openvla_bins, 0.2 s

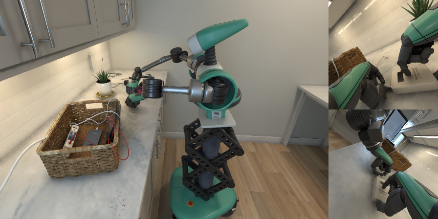R -226 -81 1335, -11 98 16, -19 14 -97, 23, tips 14 21 124, 15 74 125, 6 44 70, -10 40 62, -21 40 55. L -235 -16 1252, -41 78 48, 87 19 45, 0, tips 13 -39 107, 19 -51 109, 7 -44 67, -10 -42 59, -22 -40 54. Base. Camera 1494, 1 -88 -47

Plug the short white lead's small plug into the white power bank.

128 128 128 128 128 128 16 127 122 130 127 133 130 128 128 126 128 128 126 128 129 127 127 128 126 128 128 128 0 128 129 129 128 127 129 128 128 129 128 129 129 128 128 129 128 128 128
